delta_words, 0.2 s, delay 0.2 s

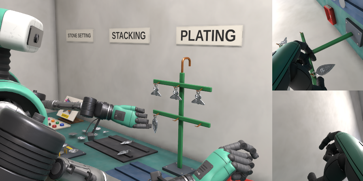R 249 292 668, 93 30 23, 30 -95 5, 39, tips 15 9 115, 15 84 116, 7 43 74, -10 41 66, -21 39 59. L 35 325 1181, 73 29 62, -65 -1 76, 25, tips 16 -19 107, 17 -74 108, 6 -43 74, -10 -40 66, -21 -39 59. Base. Camera 497, 0 17 99, 100 0 0

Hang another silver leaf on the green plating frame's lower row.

R right 0 close 1t500501500i500500500m500500500r500500499l500500500 L left 35 down 23 away 46 tipnear 10 tipleft 12 close 1t500499500i500500500m500500500r500500500l500500500 B500500500
